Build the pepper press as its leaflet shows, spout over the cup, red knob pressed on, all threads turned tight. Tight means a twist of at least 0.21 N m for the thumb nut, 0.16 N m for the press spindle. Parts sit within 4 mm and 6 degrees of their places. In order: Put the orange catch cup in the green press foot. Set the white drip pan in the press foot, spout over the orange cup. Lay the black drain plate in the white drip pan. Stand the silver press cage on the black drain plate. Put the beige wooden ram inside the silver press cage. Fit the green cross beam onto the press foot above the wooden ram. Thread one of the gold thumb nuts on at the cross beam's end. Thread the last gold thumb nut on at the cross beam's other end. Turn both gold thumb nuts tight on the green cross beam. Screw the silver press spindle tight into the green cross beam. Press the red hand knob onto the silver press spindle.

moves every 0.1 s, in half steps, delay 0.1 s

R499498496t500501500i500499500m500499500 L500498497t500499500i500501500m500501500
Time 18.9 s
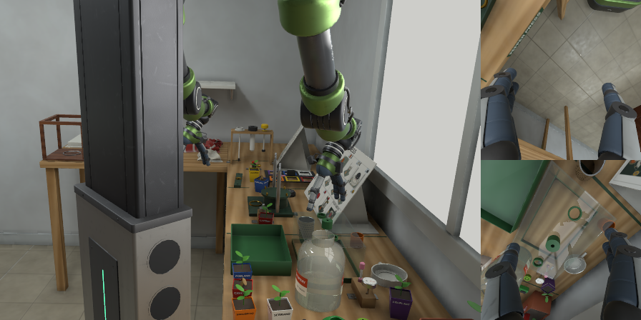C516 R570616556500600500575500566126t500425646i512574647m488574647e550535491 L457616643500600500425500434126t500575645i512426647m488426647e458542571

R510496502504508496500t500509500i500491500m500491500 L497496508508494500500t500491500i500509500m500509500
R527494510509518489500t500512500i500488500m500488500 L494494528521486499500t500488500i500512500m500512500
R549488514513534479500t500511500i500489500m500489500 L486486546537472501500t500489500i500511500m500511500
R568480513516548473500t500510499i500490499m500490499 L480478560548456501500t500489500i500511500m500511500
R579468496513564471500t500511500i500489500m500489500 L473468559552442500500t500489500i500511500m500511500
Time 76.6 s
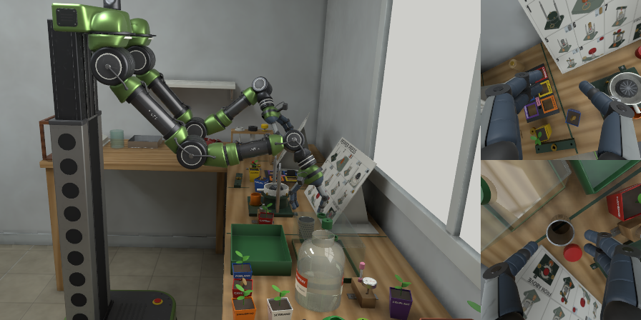C516 R563638593499600500413500549071t500455645i512544647m488544647e462591600 L556595699568573502459541419056t500537645i512463647m488464647e453595710

L517492625574550459500
L506496630580548468500
L486498635584544475500
L470502637587540486500
L455506635585538496500
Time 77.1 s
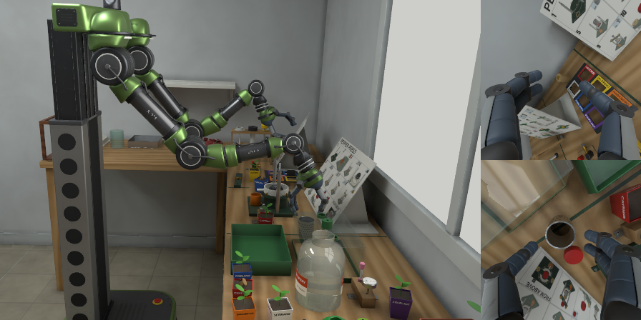C516 R563639593500600500413500549071t500455645i512544647m488544647e461591600 L557594726585552511453583469056t500537645i512463647m488464647e447599715

L445512633582534507500
L436516630577532517500
L429520626572530526500
L421522620567528533500
L411524613561528538500
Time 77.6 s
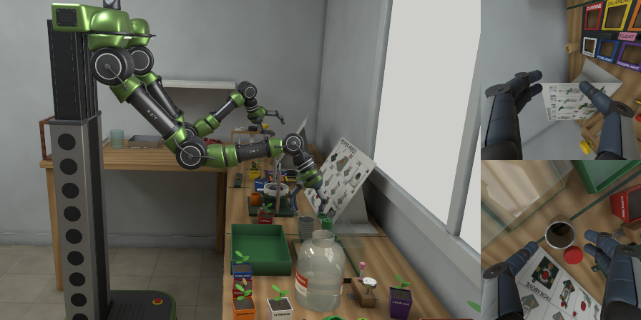C516 R563639593500600500413500549071t500455645i512544647m488544647e461591599 L544597752582554518443578526056t500537645i512463647m488464647e440603720

L402526605554528542500
L393526597547528546500
L388526591541528549500
L385524585539530549500
L381522581534532550500
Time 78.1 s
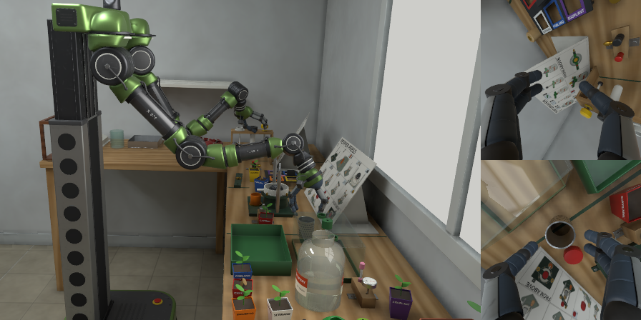C516 R563639593500600500413500549071t500455645i512544647m488544647e461591599 L523603772567571524433544560056t500537645i512463647m488464647e432606723

L378520578533534552500
L375518572530538552500
L374520568526540553500
L370518564522542551500
L369520559516544551500
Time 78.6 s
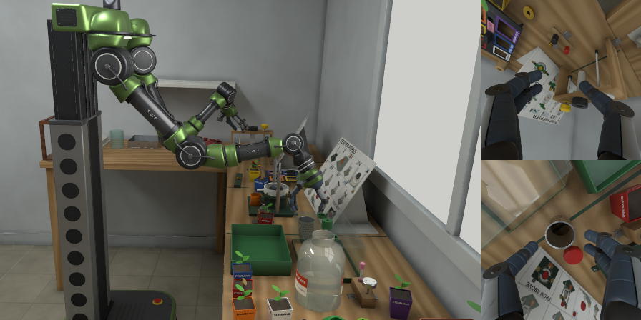C516 R563639593500600500413500549071t500455645i512544647m488544647e461591599 L498608787545586524443507582056t500537645i512463647m488464647e423610724

L366522554513548551500
L365522547507552551500
L363526534500552550500
L368530518490550548500
L383530499484540543500
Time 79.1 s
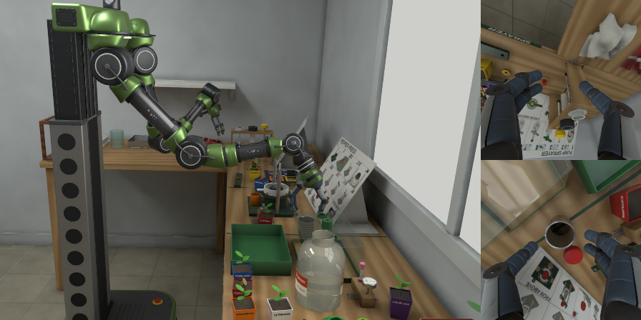C516 R563639593500600500413500549071t500455645i512544647m488544647e461591599 L471613795520597515475490596056t500537645i512463647m488464647e412613724

L401528484478530538500
L426522477480522531500
L445516478483516522500
L465508484
L480502491494504506500
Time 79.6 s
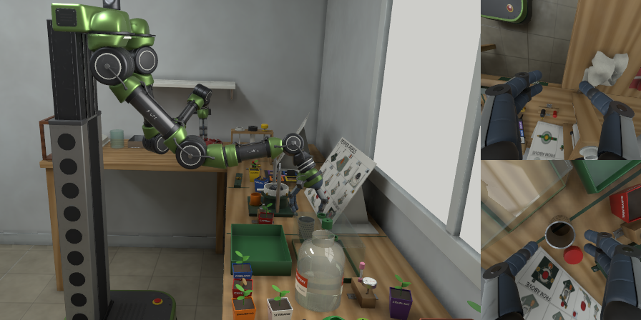C516 R563639593500600500413500549071t500455645i512544647m488544647e461591599 L455618792501600501493499600056t500537645i512463647m488464647e408613723

hold
hold
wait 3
R497498497 L500500497
R499498496 L499500496
hold
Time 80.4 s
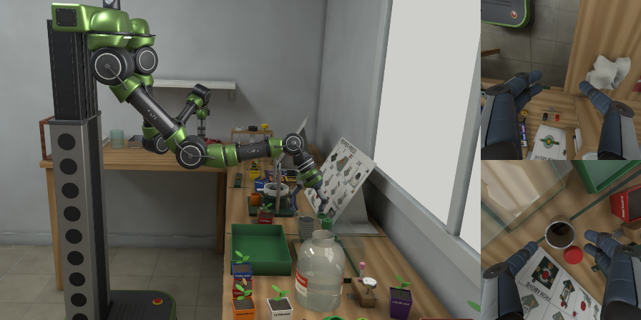C516 R563639593500600500413500549071t500455645i512544647m488544647e461591599 L455618791501600500493500600056t500537645i512463647m488464647e408613723

hold
L499498499
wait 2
R497518497t500505500i500495500m500495500
R497536497
R497550497t500505500i500495500m500495500
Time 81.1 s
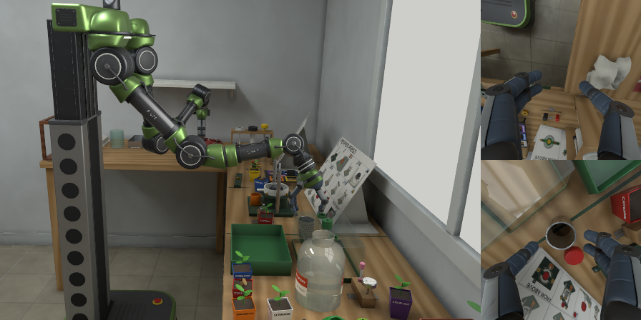C516 R563641593500600500413500549065t500458645i512540647m488541647e461591599 L455618791501600500493500600056t500537645i512463647m488464647e408613723

R499550499t500505500i500495500m500495500
R499536499t500505500i500495500m500495500
Rt500505500i500495500m500495500
Rt500505500i500495500m500495500
Rt500505500i500495500m500495500
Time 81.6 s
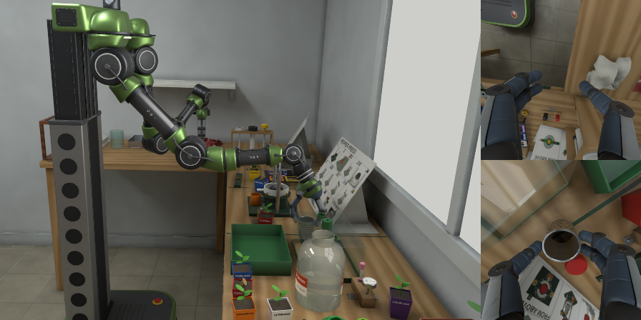C516 R563648593500600500413500549051t500465645i512534647m488534647e461591599 L455618791501600500493500600056t500537645i512463647m488464647e408613723

Rt500500501i500495500m500499500
Rt500503500i500498500m500498500
Rt500509498i500495499m500494499
Rt500515496i500491498m500490498
Ri500490498m500490498
R497494500t500514497i500489498m500489498
R497476500m500488498
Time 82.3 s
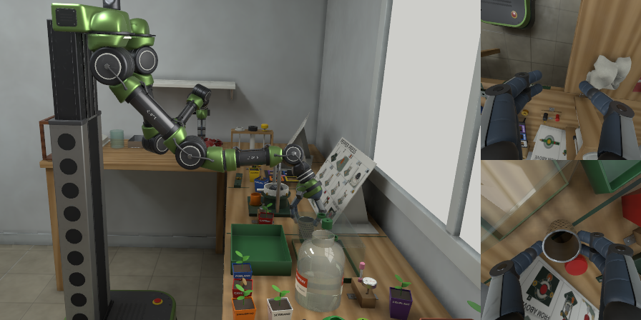C516 R563648593500600500413500549048t500467645i512533647m488533647e461592599 L455618791501600500493500600056t500537645i512463647m488464647e408613723

R497450500
R499420499
R499394499
R499376499
R497366500
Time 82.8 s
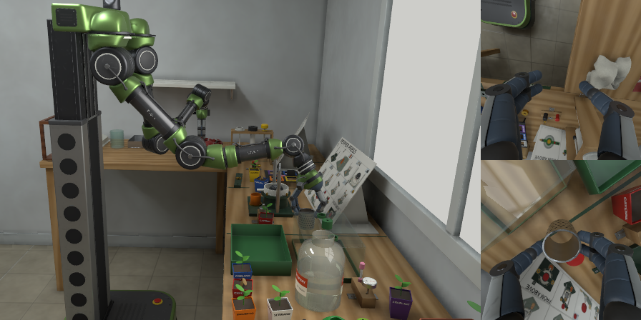C516 R563636593500600500413500549048t500467645i512533647m488533647e462591599 L455618791501600500493500600056t500537645i512463647m488464647e408613723

R497360503
R494360508
R490362521
R484366535
R476378556
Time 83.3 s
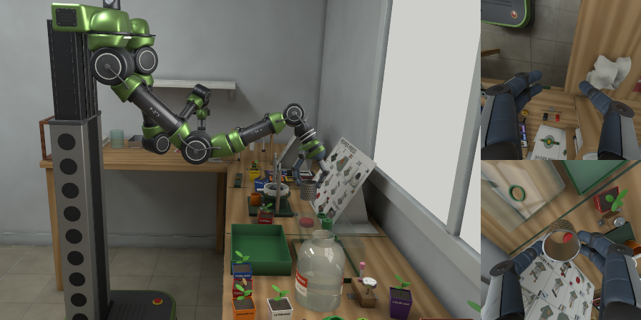C516 R563608595500600500413500549048t500467645i512533647m488533647e468585601 L455618791501600500493500600056t500537645i512463647m488464647e408613723

R470390576
R463410594
R460428608
R455448618
R455462624
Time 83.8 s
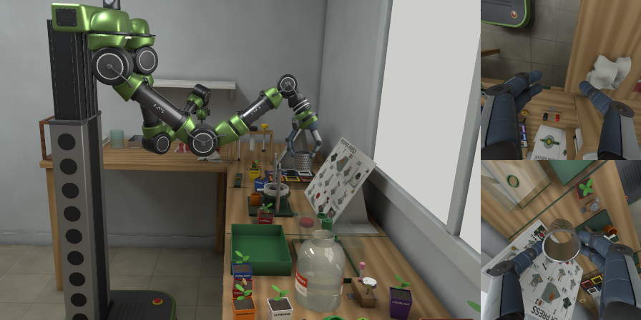C516 R556589612500600500413500549048t500467645i512532647m488533647e470581610 L455618791501600500493500600056t500537645i512463647m488464647e408613723

R452476626
R452488626
R452506626
R454526622
R458556607
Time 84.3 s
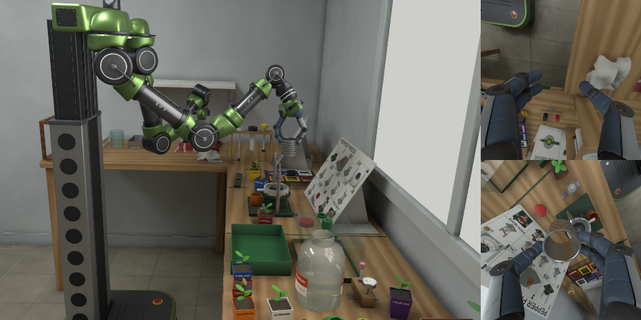C516 R547586637500600500413500549048t500467645i512532647m488533647e466582624 L455618791501600500493500600056t500537645i512463647m488464647e408613723

R464582590
R475606563
R482620542
R488618522
R493606510
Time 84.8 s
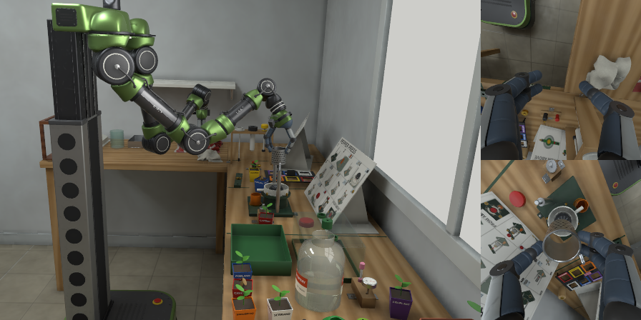C516 R542605653500600499413500549048t500467645i512532647m488533647e457589627 L455618791501600500493500600056t500537645i512463647m488464647e408613723

R496584501
R497564500
R499538499
hold
hold
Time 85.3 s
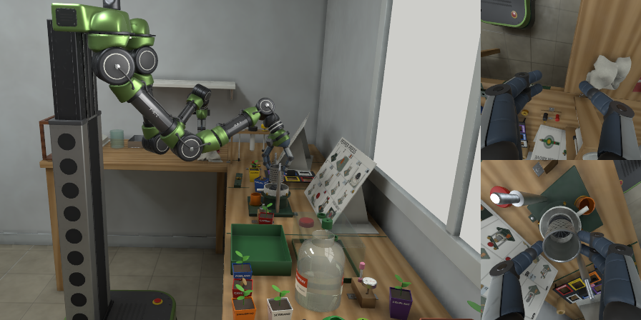C516 R541620654500600500413500549048t500467645i512532647m488533647e453593626 L455618791501600500493500600056t500537645i512463647m488464647e408613723

hold
R497498497
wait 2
R500510497501500501500
R503522497500498503500
R503526497
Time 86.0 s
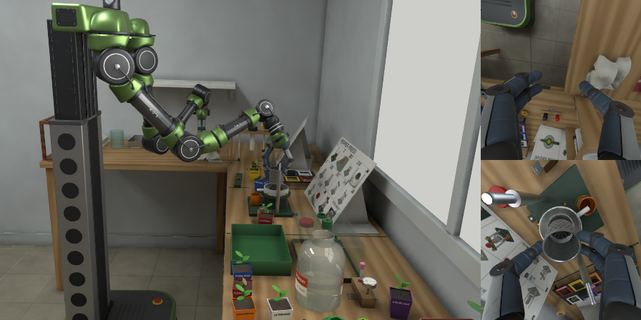C516 R541621654500600500413500549048t500467645i512532647m488533647e453593625 L455618791501600500493500600056t500537645i512463647m488464647e408613723

R500522497
R499516499
R497514497
hold
R497504497
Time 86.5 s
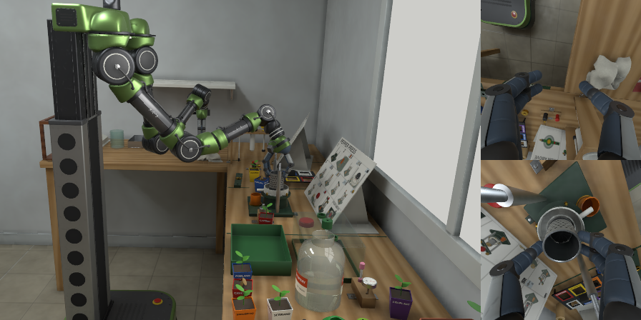C516 R542625654499600500412499548048t500467645i512532647m488533647e453593625 L455618791501600500493500600056t500537645i512463647m488464647e408613723

hold
hold
hold
R499500499t500510498i500491498m500491498 L514482503500504500500t500504500i500497500m500496500
Rt500503500i500497500m500497500 L532466508500508500500
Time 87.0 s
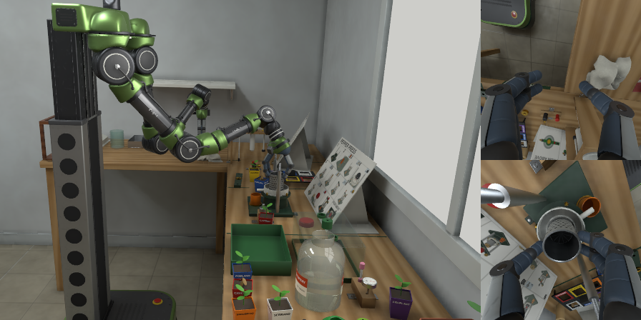C516 R542626654499600500412499548048t500467645i512533647m488533647e453593625 L455618791501600500493500600058t500538645i512463647m488463647e408613723

Rt500499500i500501500m500501500 L559448518500514500500i500497500
Rt500498500i500502500m500502500 L580440526500518500500
R499496499t500497500i500503500m500503500 L600434532500522500500
R497490497t500496500i500504500m500504500 L611432535500524500500
R497470497t500493500i500507500m500507500 L615432536500524500500
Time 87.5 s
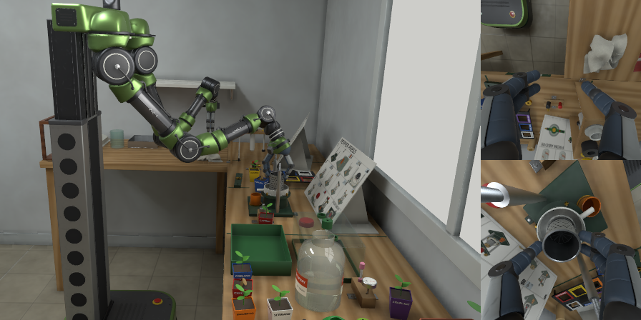C516 R542626654499600500412499548056t500463645i512536647m488537647e453593625 L471607797500600499506501600063t500541645i512460647m488460647e423607735

R496446496 L618432536501524499500
R495416491500502500500 L618432536501522499500
R489392483m500501500 L618432536501522499500
R478382466500504500500 L617432538501520499500
R466384444500506500500 L615434536501520499500
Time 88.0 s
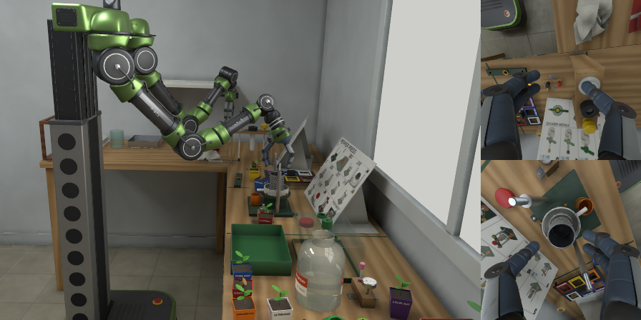C516 R541610652499600500413499549067t500458645i512541647m488542647e455591626 L495594805499600499521501598063t500541645i512460647m488460647e441594746

R452404418500508500500 L605440532501518499500
R440428400500512500500 L593446527501516499500
R432460385500514500500 L573456521501512499500
R428484378500516503500 L555466517501508499500
R425504375500516503500 L532478511
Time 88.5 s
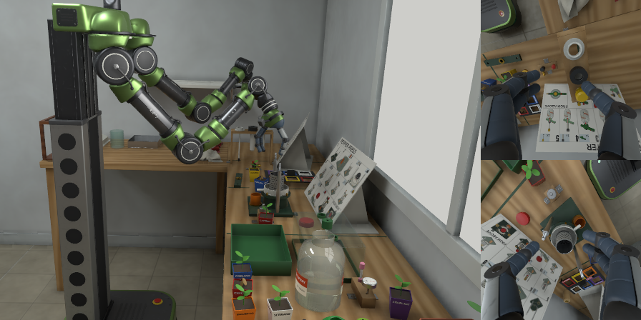C516 R530596633500600500417500556067t500458645i512541647m488542647e453595619 L514584811499600500531501595064t500541645i512460647m488460647e453580753

R425514375499518501500
R425520375499520501500
R428520375499522501500
R428520375500524500500
R428520375500524500500
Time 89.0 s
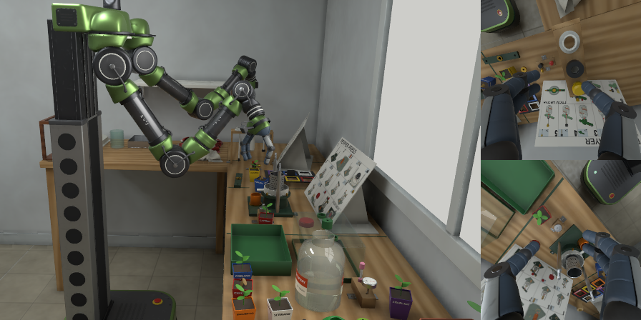C516 R516600608499600500425499567067t500458645i512541647m488542647e442604607 L516583812499600500532500595064t500541645i512460647m488460647e455578753

R425520375500526500500
R426520377499526501500
R428520375497530500500
R432522374497530500500
R442522370500532500500
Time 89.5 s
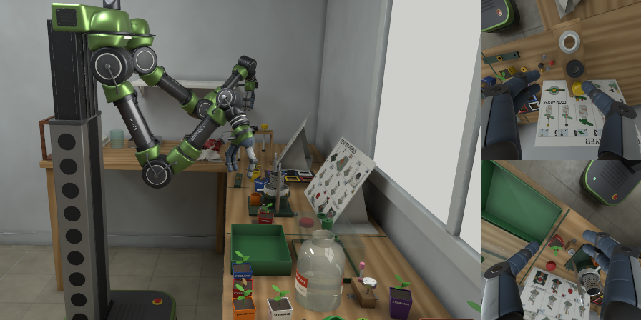C516 R502604583500600500440500580067t500458645i512541647m488542647e431610597 L516583812500600500532500595064t500541645i512460647m488460647e455578753

R448520367500534500500
R449520366500534500500
R446520366499536501500
R441520369497536500500
R436520373497536500500
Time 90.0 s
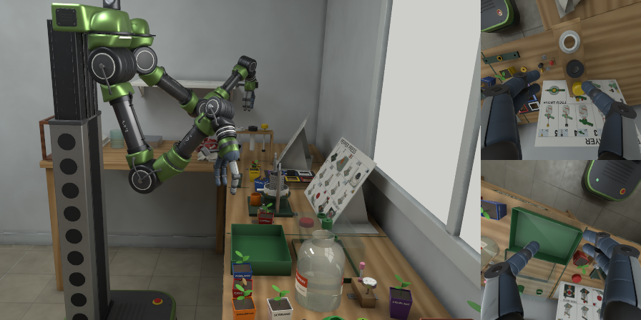C516 R492608557500600501460499592067t500458645i512541647m488542647e424612590 L516583812499600500532500595064t500541645i512460647m488460647e455578753

R429520377499536499500
R423520380500536500500
R418520382500534500500
R415522388500534500500
R419524401497532500500
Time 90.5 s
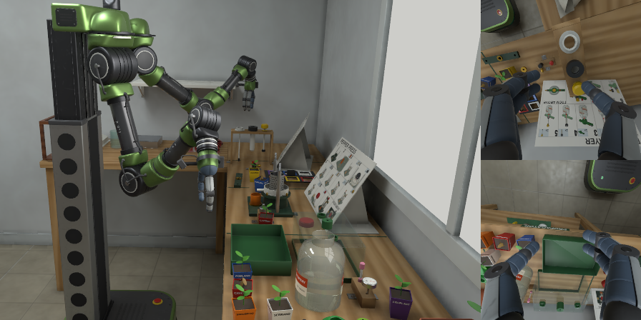C516 R477612532500600501484499599067t500458645i512541647m488542647e419612584 L516583812500600500532500595064t500541645i512460647m488460647e455578753

R425524416497528500500
R439526436499522501500 L499498499
R454524455500516500500
R472518474
R485510487
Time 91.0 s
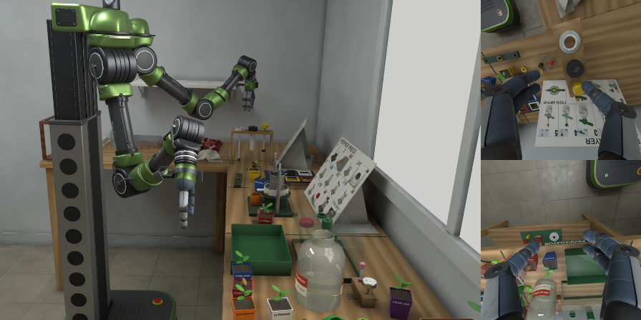C516 R465617520501600501499499600067t500458645i512541647m488542647e414613583 L516582812499600500532500595064t500541645i512460647m488460647e455578753

hold
hold
hold
B500500499
B501504493
B502510480
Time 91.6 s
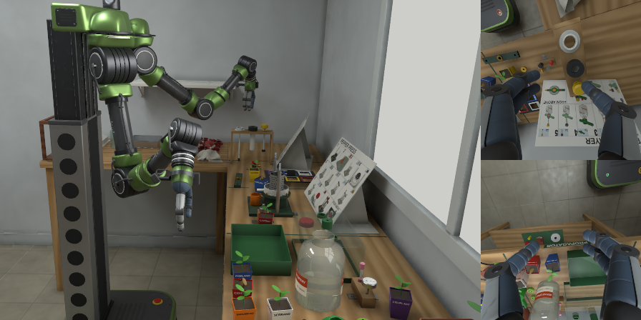C516 R464618519501600501500499600067t500458645i512541647m488542647e413613584 L517582811500600500533500595064t500541645i512460647m488460647e455578753

B504518465
B505525452
B507531442
B508535433
B509538428
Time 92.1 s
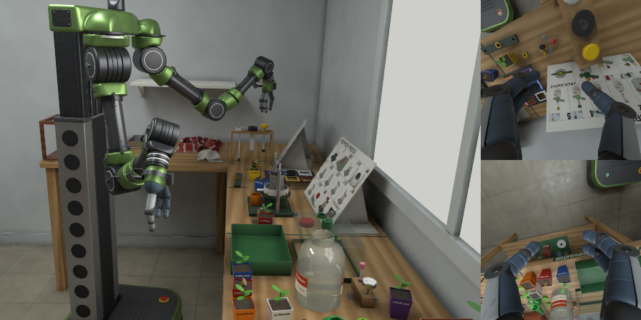C516 R441618519501600501518499598067t500458645i512541647m488542647e403613592 L547582796500600500549500587064t500541645i512460647m488460647e476578751

B509539425
B510538426
B509536430
B508533438
B506528447
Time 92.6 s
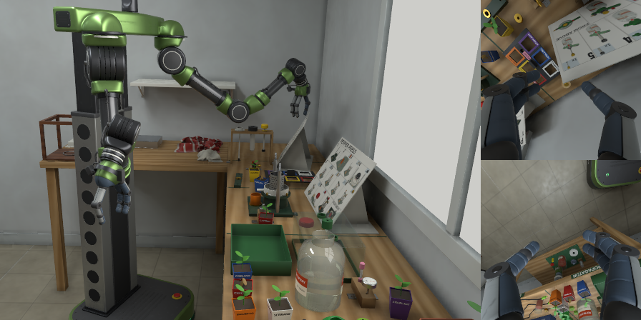C516 R410618526501600500543499590067t500458645i512541647m488542647e392613606 L584583767499600500570500571064t500541645i512460647m488460647e503578741

B505521459
B503514472
B501506487
hold
hold
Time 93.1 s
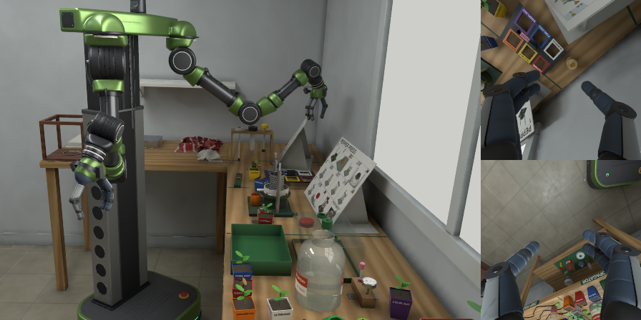C516 R400618530501600500551499586067t500458645i512541647m488542647e389613612 L595583754499600500576500565064t500541645i512460647m488460647e512578736

hold
hold
hold
L507520502
L516540502
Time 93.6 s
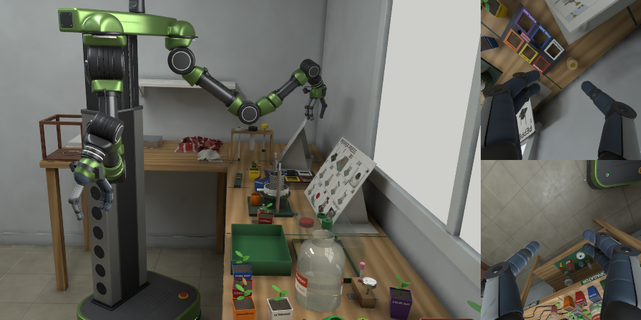C516 R400618530501600500551499586067t500458645i512541647m488542647e389613612 L595583754500600500576500565064t500541645i512460647m488460647e512578736

L525568503
L535588505
L541604505
L545614507
L545618507
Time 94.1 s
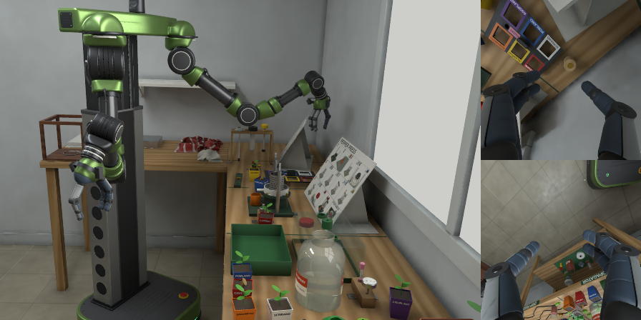C516 R400618530501600500551499586067t500458645i512541647m488542647e389613612 L602601755499600500576501565064t500541645i512460647m488460647e510580736

L544622505
L541622505
L535620505500502497500
L528610503
L520596503
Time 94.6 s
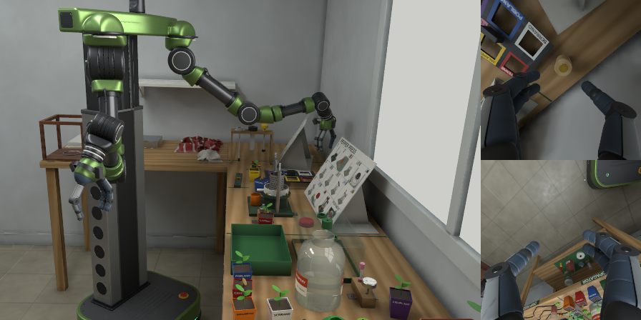C516 R400618530501600500551499586067t500458645i512541647m488542647e389613612 L611625756499600500577501564064t500541645i512460647m488460647e512578736

L511574503
L506556503
L501534501
hold
hold
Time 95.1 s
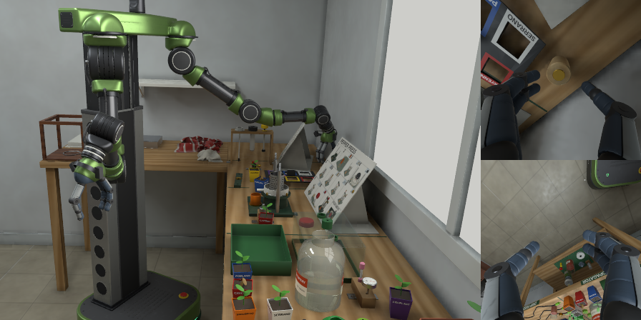C516 R400618530501600500551499586067t500458645i512541647m488542647e389613612 L613637757500600500577500564064t500541645i512460647m488460647e513576736

hold
hold
L496516498t500495500i500505500m500505500
L494534497
L493548496t500495500i500505500m500505500
L494546497t500495500i500505500m500505500
